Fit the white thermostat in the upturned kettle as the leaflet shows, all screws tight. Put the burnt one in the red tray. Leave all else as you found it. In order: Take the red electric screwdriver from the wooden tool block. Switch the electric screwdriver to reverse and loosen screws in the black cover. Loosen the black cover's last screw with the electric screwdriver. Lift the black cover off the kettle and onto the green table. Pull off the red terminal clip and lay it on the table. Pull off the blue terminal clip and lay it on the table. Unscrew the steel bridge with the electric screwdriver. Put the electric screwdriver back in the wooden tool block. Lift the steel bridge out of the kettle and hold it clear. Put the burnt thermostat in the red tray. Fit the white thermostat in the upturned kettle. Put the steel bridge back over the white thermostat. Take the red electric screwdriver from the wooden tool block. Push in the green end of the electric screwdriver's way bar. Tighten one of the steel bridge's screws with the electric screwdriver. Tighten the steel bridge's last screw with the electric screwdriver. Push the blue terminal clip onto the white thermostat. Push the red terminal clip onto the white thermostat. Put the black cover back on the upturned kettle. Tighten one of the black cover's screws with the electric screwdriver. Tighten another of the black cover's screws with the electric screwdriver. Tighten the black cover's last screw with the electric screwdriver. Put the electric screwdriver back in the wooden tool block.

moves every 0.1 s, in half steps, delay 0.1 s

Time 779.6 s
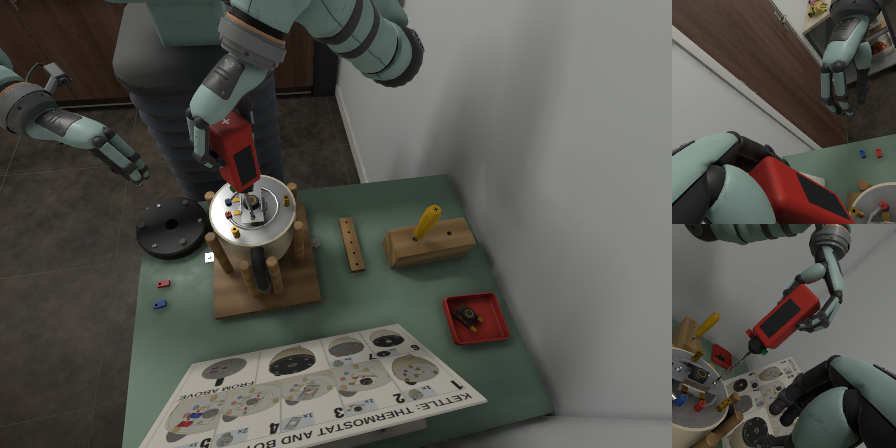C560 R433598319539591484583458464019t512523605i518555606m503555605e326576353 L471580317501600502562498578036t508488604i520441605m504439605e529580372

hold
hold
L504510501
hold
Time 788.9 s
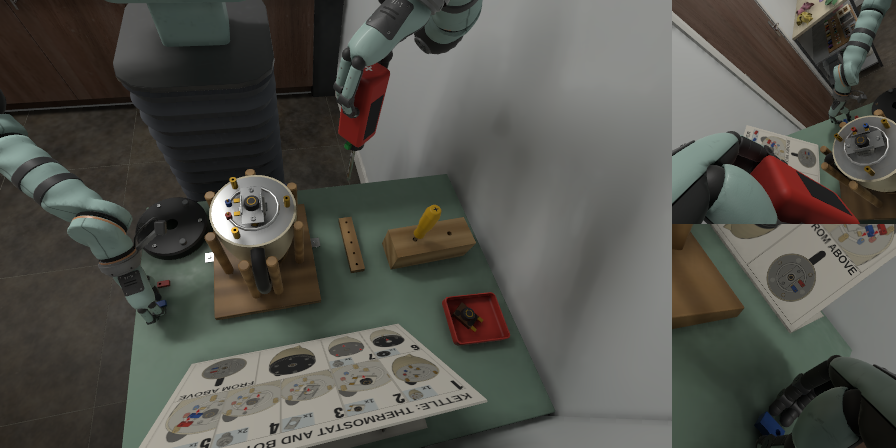C560 R421671292500600500538500408017t512524605i518553606m503554605e357599355 L512569332501600502569498572036t512489604i519440605m504440605e550576393

Rt500506500i500493500m500494500 Lt503464489m500511496
R497500503t500502500i500494500m500494500
Rt500504499i500496499m500499500
Rt501508497i499494497m500499498 L497496503
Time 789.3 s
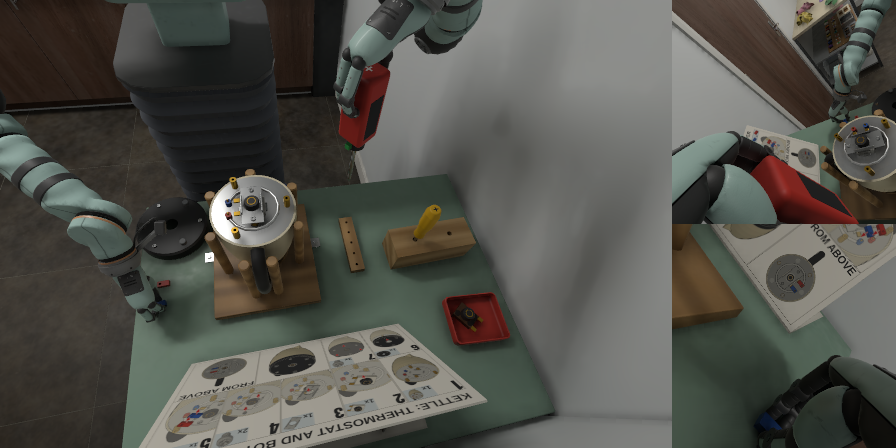C560 R421671292500600500538500408009t513527606i518549607m503549606e356599355 L512569332501600502569498572036t511488604i519440605m504440605e550576393

Rt501513495i499492496m500498497
Rt501514495i499491496
Rt501513496
Rm501496499
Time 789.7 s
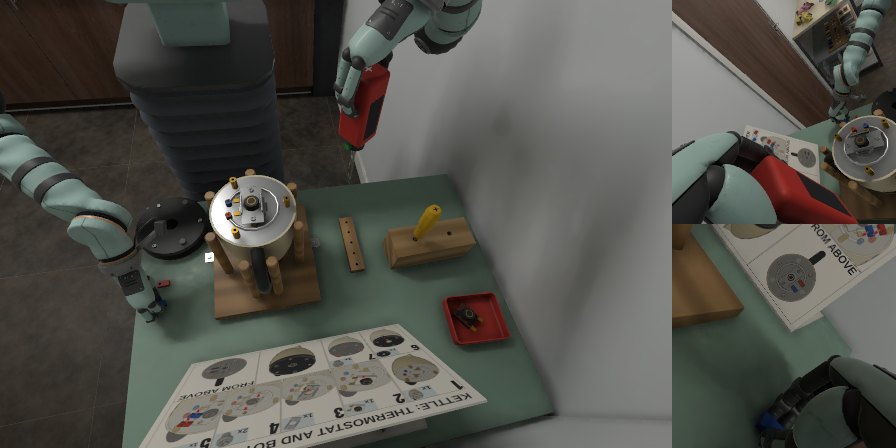C560 R421672292500600500538500408008t512529604i518548606m503550605e356599355 L512569332501600502569498572036t511488604i519440605m504440605e550576393

hold
hold
R499478504500502500500
R501456504501504498500
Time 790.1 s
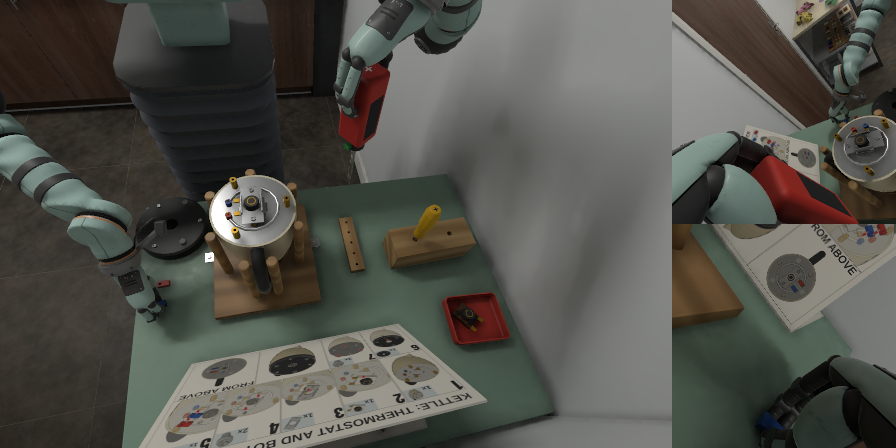C560 R420671292500600500538500408008t512529605i518548606m504550605e356599355 L512569332501600502569498572036t511488604i519440605m504440605e550576393

R503430505501506498500
R504408507501508496500
R508400509501510496500e479482487
R508400509501510496500e486480485
